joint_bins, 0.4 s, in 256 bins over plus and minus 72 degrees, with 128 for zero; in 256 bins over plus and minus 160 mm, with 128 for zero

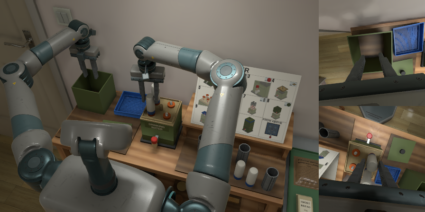R joints 112 2 -101 82 -67 83 66, 581 103 254, 0 0 -100, -19 98 0, 44. L joints 99 51 -94 71 -86 94 -156, 696 467 198, 0 0 -100, 6 -100 0, 46. Torso joints 747. Base. Camera -257 -295 1175, 64 27 -72, 35 -94 -4

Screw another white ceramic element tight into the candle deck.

122 129 136 128 121 135 48 87 128 128 128 128 128 128 128 91 128 128 128 128
